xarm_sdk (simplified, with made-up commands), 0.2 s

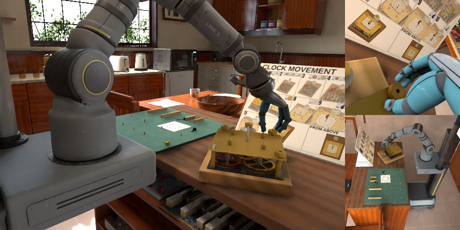R 521 -181 106, -1 2 -100, 85 -53 -2, 31, tips 13 17 105, 20 61 105, 5 61 105. Base. Camera -145 -499 323, 65 71 -26, 74 -67 1
arm.set_servo_cartesian([520.7, -181.1, 106.5, -178.9, -0.6, 58.1])
arm.set_gripper_position(330)
arm.move_thumb(13.2, 17.2, 104.6)
arm.move_index(19.7, 60.9, 105.3)
arm.move_middle(5.3, 61.3, 105.1)
base.move(0.0, 0.0, 0.0)

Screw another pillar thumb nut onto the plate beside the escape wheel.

arm.set_servo_cartesian([523.7, -182.4, 114.4, -180.4, -0.4, 85.8])
arm.set_gripper_position(331)
arm.move_thumb(13.0, 17.0, 104.6)
arm.move_index(19.7, 60.7, 105.3)
arm.move_middle(4.9, 61.7, 105.3)
base.move(-0.1, 0.0, 0.0)
